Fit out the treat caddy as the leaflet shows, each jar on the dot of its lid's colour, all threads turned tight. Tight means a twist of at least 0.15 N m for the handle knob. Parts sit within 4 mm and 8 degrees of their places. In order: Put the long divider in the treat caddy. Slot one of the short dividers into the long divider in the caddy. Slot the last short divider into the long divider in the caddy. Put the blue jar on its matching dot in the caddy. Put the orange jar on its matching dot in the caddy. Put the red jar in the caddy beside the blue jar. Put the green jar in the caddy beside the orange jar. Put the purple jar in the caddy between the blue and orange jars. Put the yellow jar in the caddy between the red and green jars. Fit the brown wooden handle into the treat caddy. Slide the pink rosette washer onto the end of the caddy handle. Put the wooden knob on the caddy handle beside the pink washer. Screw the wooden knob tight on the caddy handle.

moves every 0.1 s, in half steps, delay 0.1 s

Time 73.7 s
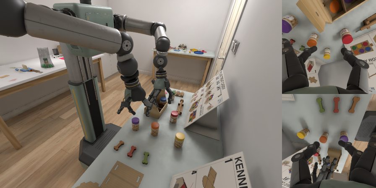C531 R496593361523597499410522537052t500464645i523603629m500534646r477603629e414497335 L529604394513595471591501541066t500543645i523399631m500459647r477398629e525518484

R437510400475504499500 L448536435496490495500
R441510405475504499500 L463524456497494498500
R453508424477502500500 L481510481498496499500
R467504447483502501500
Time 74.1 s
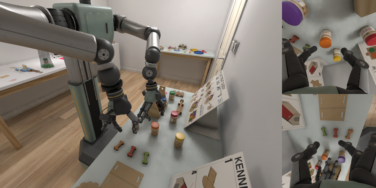C531 R484596341524596483411529535052t500464645i523603629m500534646r477603629e402499333 L519611381516594470588499547066t500543645i523399631m500459647r477398629e517522474

R484500476490502501500 L501498505
R494500494
hold
L499498502
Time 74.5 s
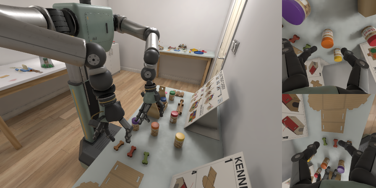C531 R480597333523594475411531533052t500464645i523603629m500534646r477603629e397500333 L519611381517594470588499548066t500543645i523399631m500459647r477398629e516522473

hold
hold
hold
hold
R501496505 L500498504
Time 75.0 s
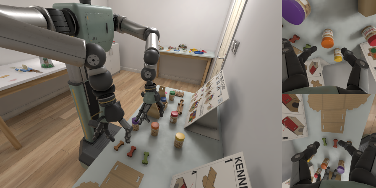C531 R480597333523594475411531534052t500464645i523603629m500534646r477603629e397500333 L519611381517594470588499548066t500543645i523399631m500459647r477398629e516522473

R502496508 L500498507
L502498508
hold
R501498503
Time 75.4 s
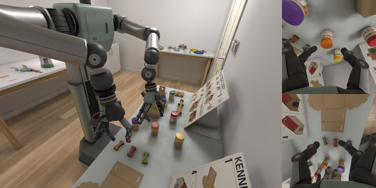C531 R480597334523594475411531534052t500464645i523603629m500534646r477603629e398500333 L519611382517594470588499548066t500543645i523399631m500459647r477398629e517522474

hold
L497500501t500499500i500498498m500501500
L496510495t500495500m500505500
L496522491t500492500m500508500
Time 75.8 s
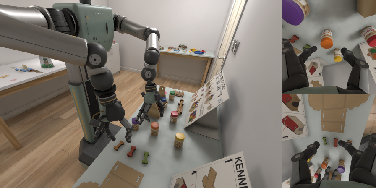C531 R480597334523594475411531534052t500464645i523603629m500534646r477603629e398500333 L519612381517594470588499548065t500543645i523399631m500459647r477398629e517522473

L498528487t500489500m500511500
L498530487t500489500m500511500
L501528491t500492499i500499499m500511498r500501501
L501522494t500499500i500498498m500501500r500499500
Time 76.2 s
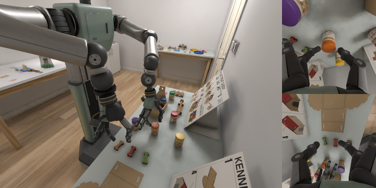C531 R480597334523594475411531534052t500464645i523603629m500534646r477603629e398500333 L519619378517594470588499548043t500532645i523400631m500471647r477398629e513526470

L504514498t500499500m500499500
L500510500t500492498i500499499m500510498r500502502
L499504502500502500500t500485496i500501501m500522493r500505504
Lt500479493i500504503m500531488r500507506
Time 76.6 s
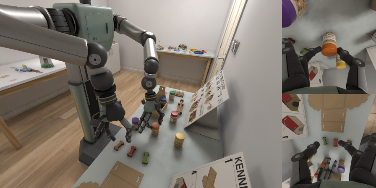C531 R480597334523594475411531534052t500464645i523603629m500534646r477603629e398500333 L519622377517594470588499548038t500530645i523401633m500474646r477399630e511528468

Lt500481494i500506505m500527490r500507505
Lt500483495i500506505m500524492r500506505
Lt500485496i500507505m500522493r500507505
Lt500486497i500504503m500520494r500507504
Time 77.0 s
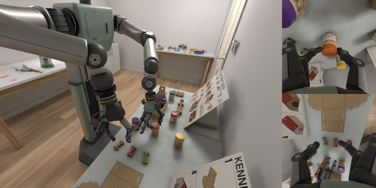C531 R480597334523594475411531534052t500464645i523603629m500534646r477603629e398500333 L519622377517594470588499547037t500529644i523407637m500474646r477406637e511528468

Lt500487497i500502501m500519494r500505503
Lm500518495r500505503
L498496503t500488497m500517495r500506503
L498482503t500489497i500503502
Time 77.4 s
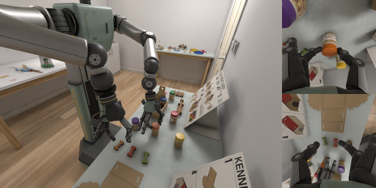C531 R480597334523594475411531534052t500464645i523603629m500534646r477603629e398500333 L519622377517594470588499547037t500529644i523411640m500474646r477414641e511528468

L501460505i500505503m500516496r500504502
L511434521503512502500t500489498r500504502
L522414541509526505500i500502501r500504502
L533410560510540506500t500490498i500501501m500515496
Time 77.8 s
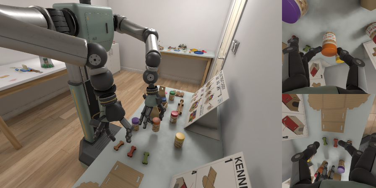C531 R480597333523594475411531534052t500464645i523603629m500534646r477603629e398500333 L521611379514595471591499541037t500529645i523416643m500474646r477420644e514523471

L541418574512548507500t500491498i500501501m500514496
L545430584512556507500t500492498i500501500m500513496e541438556
L543438590509562508500i500497498m500512497e538440561
L537456593505566503500t500493498i500497498m500511497
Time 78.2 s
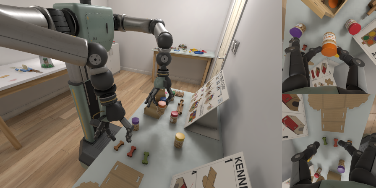C531 R481597334523594475411531534052t500464645i523603629m500534646r477603629e398500333 L531594398497597477600502498038t500529645i523416643m500474646r477422645e527507487

L530476596502572501500i500501500
L511504593495574501500i500501501
L489526583488572504500i500502501
L476532558486558508500
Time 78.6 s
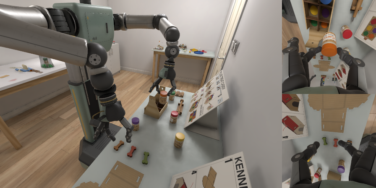C531 R480597334523594475411531534052t500464645i523603629m500534646r477603629e398500333 L533594417484596478584501446038t500530645i523415642m500474646r477422645e534504505

L473524533486540508500t500492498i500499499m500512496
R497498501 L482514515492520505500i500501500
L492504505496506502500
Lt500491498i500503501m500514496
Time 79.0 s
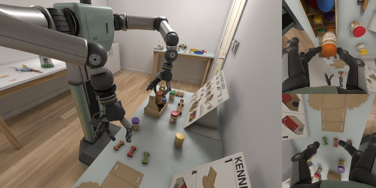C531 R480597334523594475411531534052t500464645i523603629m500534646r477603629e398500333 L529597421477594475573500431038t500530645i523417643m500474646r477422645e535506510

Lt500489498i500503501m500516496
Li500504502
hold
Lt500490498m500515496
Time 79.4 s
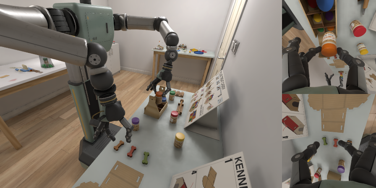C531 R480597334523594475411531534052t500464645i523603629m500534646r477603629e398500333 L529597421476594474573500431038t500529645i523421645m500474646r477422645e535506510

Lt500492498m500513496
Lt500493498i500501500m500512497
Lt500494498m500511497
L497502498m500510498
L491514488501500498500
L490528482t500492498m500512497
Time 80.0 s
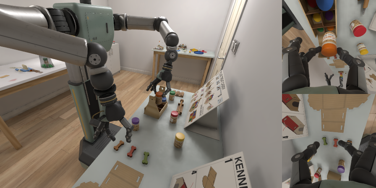C531 R480597334523594475411531534052t500464645i523603629m500534646r477603629e398500333 L529598420476594475573500431038t500530645i523423645m500474646r477422645e535506510

L492540486501502498500m500513496
L497548493
L497552501
L499554506
